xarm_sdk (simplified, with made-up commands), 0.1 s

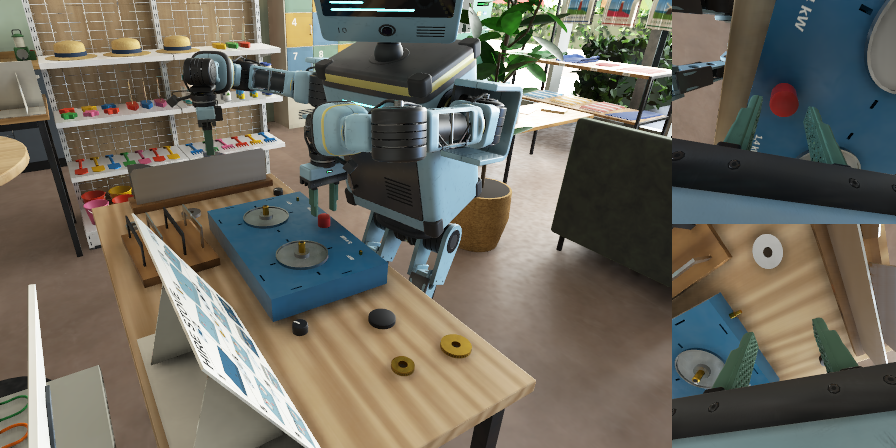R 354 -404 199, 1 1 -100, -48 -88 -1, 59. L 277 -15 110, 1 0 -100, 99 -15 1, 46. Base. Camera 1009 751 614, -63 -62 -46, -70 71 0
right.set_servo_cartesian([354.1, -404.1, 198.7, -179.5, -0.3, -28.6])
right.set_gripper_position(458)
left.set_servo_cartesian([276.6, -14.6, 110.0, 179.4, -0.3, 81.3])
left.set_gripper_position(354)
base.move(0.0, 0.0, 0.0)

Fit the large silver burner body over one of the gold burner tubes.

right.set_servo_cartesian([370.3, -409.8, 171.3, -179.9, -0.6, -19.8])
right.set_gripper_position(478)
left.set_servo_cartesian([277.0, -12.7, 151.8, 179.4, -0.3, 82.0])
base.move(-0.1, 0.0, 0.0)
